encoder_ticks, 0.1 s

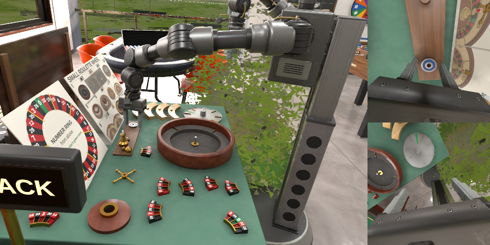R joints 126 -8 -89 116 -68 29 -140, 311 60 322, 0 0 -100, 0 -100 0, 110. L joints 87 24 -123 49 -61 19 35, 645 370 23, 0 0 -100, 100 8 0, 56. Torso joints 755. Base. Camera 89 1257 557, 30 -84 -45, -93 -37 6
3484,1952,1030,3368,1275,2382,460,110,3032,2327,648,2605,1358,2266,2446,56,755,0,0,2048

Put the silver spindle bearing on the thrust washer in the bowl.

3483,1952,1030,3368,1275,2382,460,110,3033,2326,648,2605,1358,2267,2446,16,755,0,0,2048
